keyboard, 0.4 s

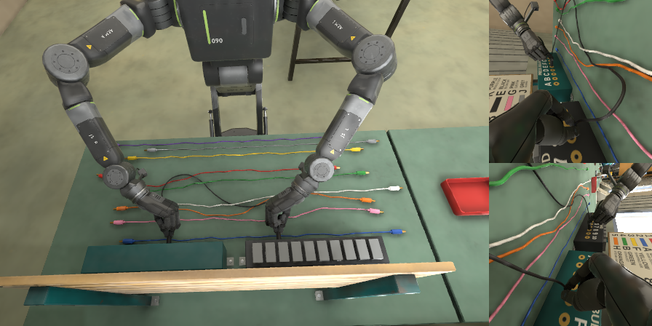R -249 748 193, 5 70 -72, 100 -2 6, 0, tips 17 39 125, 17 52 126, 7 43 73, -10 40 66, -21 39 59. L 79 749 202, -1 70 -72, 100 2 1, 0, tips 17 -41 126, 17 -53 126, 7 -43 75, -10 -40 66, -21 -39 59. Base. Camera 809, -3 87 50, 100 3 0

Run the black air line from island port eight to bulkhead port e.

R> r1 s8 thumb 1 5 -2 index 1 -5 -2 middle 0 0 -4 ring 0 0 -4 little 0 0 -2 L> d1 r2 s8 thumb 2 -11 -4 index 3 12 -4 middle 0 0 -5 ring 0 0 -5 little 1 0 -4
